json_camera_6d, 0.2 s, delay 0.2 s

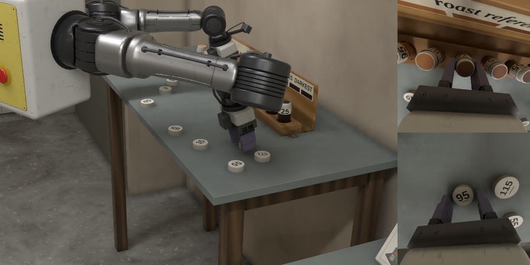R 113 20 1617, 21 85 48, 40 38 -84, 51. L 99 -192 1963, 32 80 51, 40 38 -84, 34. Base. Camera 1518, 1 -91 -41
{"right": {"position": [0.113, 0.020, 1.617], "rotation": [0.894, -0.368, 0.256, 0.395, 0.380, -0.836], "gripper": 0.051}, "left": {"position": [0.099, -0.192, 1.963], "rotation": [0.861, -0.469, 0.196, 0.397, 0.378, -0.836], "gripper": 0.034}, "base": [0.000, 0.000, 0.000]}

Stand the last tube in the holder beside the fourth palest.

{"right": {"position": [0.113, 0.022, 1.617], "rotation": [0.894, -0.368, 0.256, 0.395, 0.380, -0.836], "gripper": 0.029}, "left": {"position": [0.099, -0.186, 1.966], "rotation": [0.864, -0.466, 0.189, 0.389, 0.380, -0.840], "gripper": 0.051}, "base": [0.000, 0.000, 0.000]}
